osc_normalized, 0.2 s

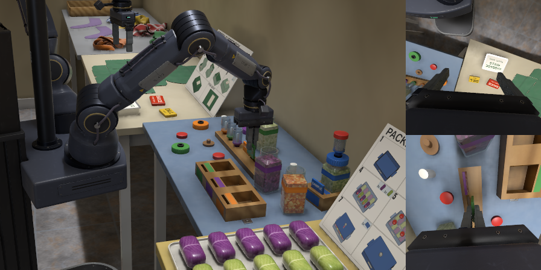R 521 -289 73, 0 0 -100, -98 21 0, 5. L 329 256 285, 0 0 -100, 0 100 0, 110. Base. Camera -404 -1517 742, 48 79 -39, 86 -51 3

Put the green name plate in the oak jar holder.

[-0.273, -0.023, 0.093, -0.002, -0.002, -0.013, 1.00, -0.002, 0.000, 0.001, 0.000, 0.000, 0.000, -1.00, 0.000, 0.000, 0.000]
